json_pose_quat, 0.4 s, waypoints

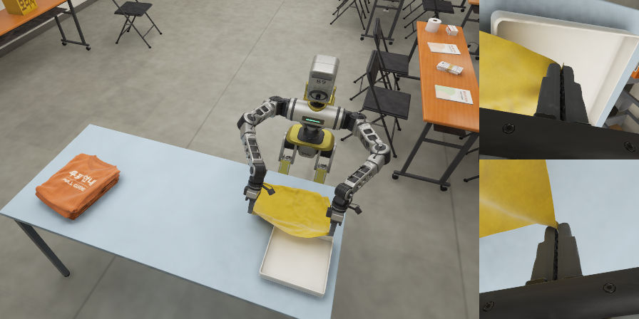R 672 -173 151, 44 -1 -90, 90 -1 44, 1. L 665 207 145, 44 0 -90, 90 -1 44, 2. Base. Camera 1537 54 1430, -66 -22 -72, -32 95 1
{"right": {"position": [0.672, -0.173, 0.151], "rotation": [0.160, 0.692, 0.686, 0.156], "gripper": 0.001}, "left": {"position": [0.665, 0.207, 0.145], "rotation": [0.160, 0.692, 0.686, 0.159], "gripper": 0.002}, "base": [0.000, 0.000, 0.000]}

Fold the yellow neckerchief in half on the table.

{"right": {"position": [0.693, -0.174, 0.141], "rotation": [0.163, 0.692, 0.685, 0.159], "gripper": 0.003}, "left": {"position": [0.684, 0.208, 0.136], "rotation": [0.163, 0.691, 0.686, 0.162], "gripper": 0.001}}
